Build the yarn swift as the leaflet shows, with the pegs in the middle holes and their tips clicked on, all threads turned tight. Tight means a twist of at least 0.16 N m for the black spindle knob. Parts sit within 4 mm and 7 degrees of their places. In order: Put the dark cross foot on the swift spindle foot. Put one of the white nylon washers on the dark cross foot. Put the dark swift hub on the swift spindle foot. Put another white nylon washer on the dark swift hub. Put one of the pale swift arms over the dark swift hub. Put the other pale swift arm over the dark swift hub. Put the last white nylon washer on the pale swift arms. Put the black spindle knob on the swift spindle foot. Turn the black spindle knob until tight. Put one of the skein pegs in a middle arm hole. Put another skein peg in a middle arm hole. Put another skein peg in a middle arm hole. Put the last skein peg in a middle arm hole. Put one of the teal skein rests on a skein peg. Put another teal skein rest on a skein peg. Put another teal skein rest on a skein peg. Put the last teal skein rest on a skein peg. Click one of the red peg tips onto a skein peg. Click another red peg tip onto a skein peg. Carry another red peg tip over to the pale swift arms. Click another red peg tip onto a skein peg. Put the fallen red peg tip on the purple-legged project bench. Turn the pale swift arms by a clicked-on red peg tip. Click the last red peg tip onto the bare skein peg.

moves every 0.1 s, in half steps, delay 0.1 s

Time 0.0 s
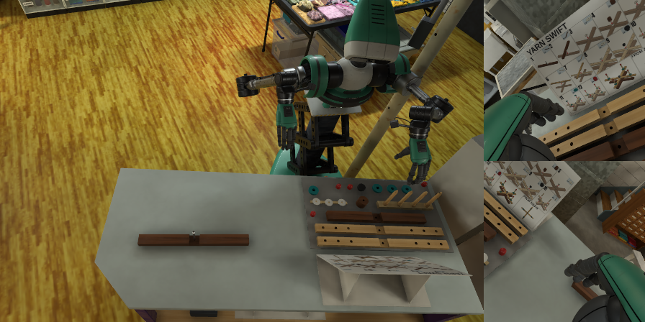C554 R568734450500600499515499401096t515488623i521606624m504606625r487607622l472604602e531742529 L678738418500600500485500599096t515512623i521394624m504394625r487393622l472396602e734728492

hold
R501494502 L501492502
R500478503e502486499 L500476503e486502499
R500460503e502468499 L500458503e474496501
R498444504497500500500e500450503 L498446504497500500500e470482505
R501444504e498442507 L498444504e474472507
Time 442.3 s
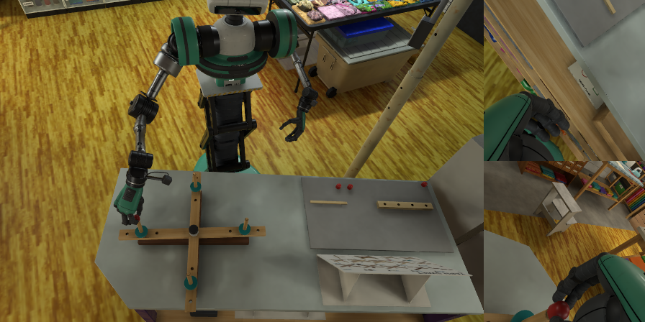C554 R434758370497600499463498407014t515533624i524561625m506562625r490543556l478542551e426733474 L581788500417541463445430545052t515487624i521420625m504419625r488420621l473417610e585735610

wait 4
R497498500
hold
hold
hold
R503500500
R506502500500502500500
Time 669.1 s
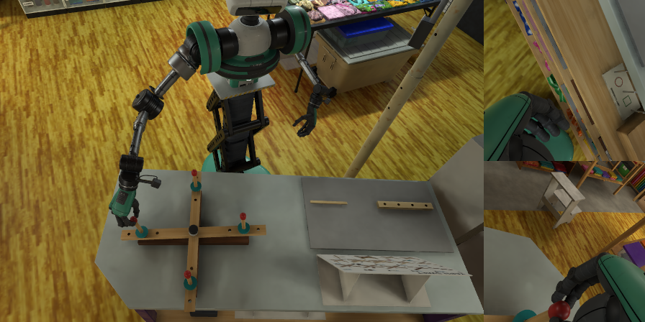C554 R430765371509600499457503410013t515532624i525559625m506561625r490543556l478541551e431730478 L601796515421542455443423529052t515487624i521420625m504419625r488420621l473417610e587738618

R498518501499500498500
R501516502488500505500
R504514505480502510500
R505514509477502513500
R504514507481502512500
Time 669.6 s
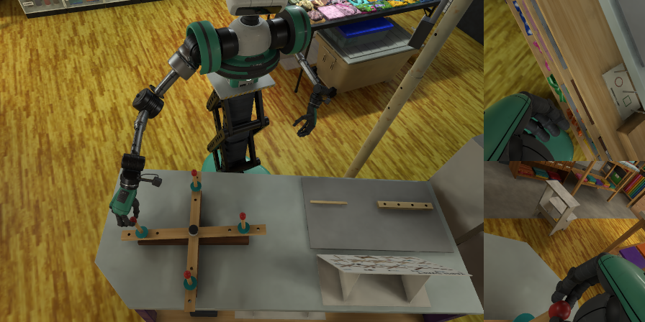C554 R429766372507599490456495411013t515532624i525559625m506561624r490543556l478541551e430732482 L601796515421542455443423529052t515487624i521420625m504419625r488420621l473417610e588738618

R503514503493502504500
R500512497507500496500
R496512493525498489500
R496512490532496485500
R498510494525498489500
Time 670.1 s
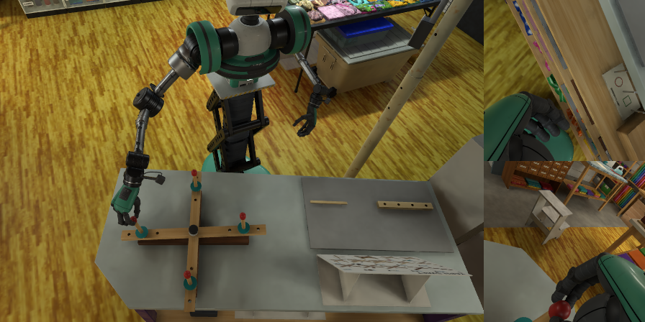C554 R429766372507599491456495411013t515533624i525560625m506561625r490543556l478541551e430731481 L601796515421542455443423529052t515487624i521420625m504419625r488420621l473417610e587738618

hold
hold
hold
R503502500501500502500
R507494499501500504500
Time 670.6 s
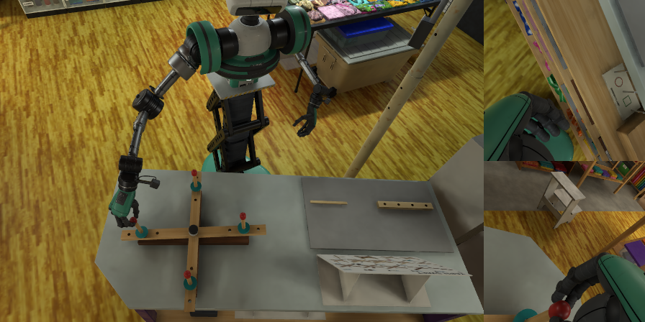C554 R429766372511599499456503410013t515533624i525560625m506561625r490543556l478541551e431730479 L601796515421542455443423529052t515487624i521420625m504419625r488420621l473417610e587738618

R513486499501500510500
R516478500501500513500
R518476500501500513500
R515480502501498510500
R511490509502496506500
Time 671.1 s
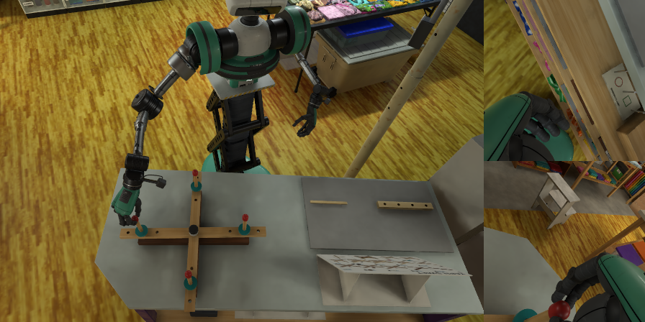C554 R432762371503600499456500410013t515532624i525560625m506561625r490543556l478541551e430729478 L600796515421542456443423529052t515487624i521420625m504419625r488420621l473417610e587738618

R503498519501492502500
R502502536502486499500e474498537
R501502552502480499500
R508500567500474500500
R516500579500470500500
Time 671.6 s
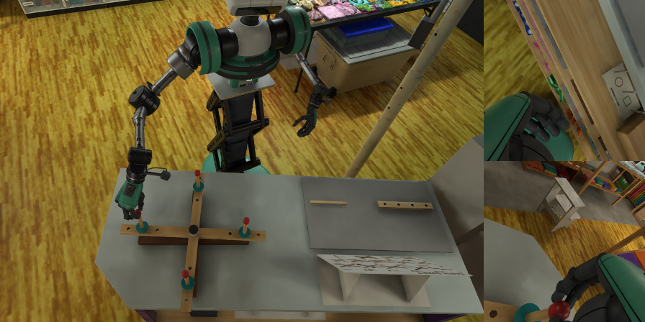C554 R433761378500600500465500406013t516532624i525560625m506561625r490543556l478541551e426729484 L601796514421542456443423529052t515487624i521420625m504419625r488420621l473417610e588738618

R530500588502466499500
R539498593502462499500
R552500593502458499500
R564500591502456499500
R577502581502456499500
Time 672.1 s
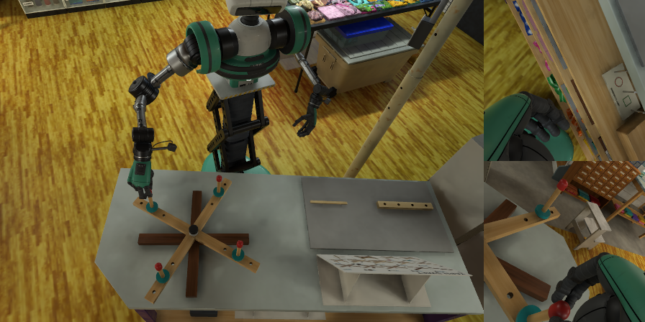C554 R441761400500600499495499400013t516532624i525560625m506561625r490543556l478541551e422735505 L601796515421542456443423529052t515487624i521420625m504419625r488420621l473417610e588738618

R586502571502456499500
R593500557502458499500
R595500547502458499500
R591502534502462499500
R585502521502466499500
